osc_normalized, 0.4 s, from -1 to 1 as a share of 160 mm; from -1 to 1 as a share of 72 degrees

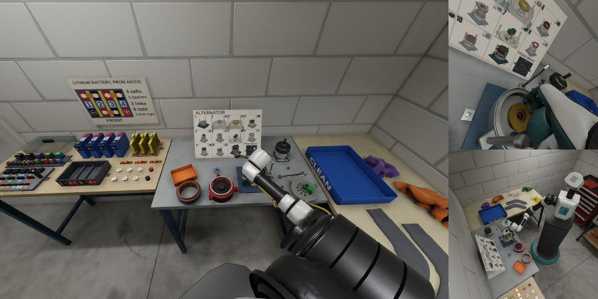R 417 -533 71, 0 0 -100, 57 -82 0, 44, tips 15 6 124, 15 88 125, 6 43 74, -10 40 66, -21 39 60. Base. Head -37 41. Camera 59 -56 733, 60 -45 -66, -60 -80 0

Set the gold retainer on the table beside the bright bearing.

[0.001, -0.002, -0.008, 0.000, 0.000, 0.000, 0.23, 0.000, 0.032, 0.000, -0.004, -0.039, 0.000, 0.000, 0.000, 0.000, 0.000, 0.000, 0.000, 0.000, 0.000, 0.000, 0.000, 0.000, 0.000, 0.000, 0.000]
